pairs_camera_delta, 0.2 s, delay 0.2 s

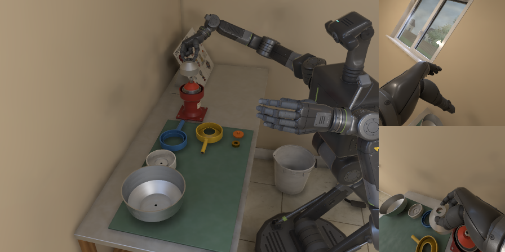R 0 -319 1638, -3 98 -22, -100 -1 7, 18, tips 15 25 124, 15 70 125, 6 46 63, -10 42 56, -22 42 51. L 211 -58 858, -76 -27 59, 64 -13 76, 96, tips 15 12 123, 21 -106 124, 4 -106 125, -13 -107 122, -28 -104 102. Base. Camera 1064, -3 -81 -59

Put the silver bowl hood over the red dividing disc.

R: position x=+7 y=-4 z=+89 rotation rx=+0.1 ry=-0.1 rz=-0.1 grip=-15 thumb thumb_x=+2 thumb_y=+16 thumb_z=-4 index index_x=+2 index_y=-16 index_z=-4 middle middle_x=+0 middle_y=+0 middle_z=+0 ring ring_x=-1 ring_y=+0 ring_z=+1 little little_x=+0 little_y=+0 little_z=+0 | L: position x=+0 y=+0 z=+0 rotation rx=+0.1 ry=+0.0 rz=-0.1 | base forward=+0 left=+0 turn_left=+0.0
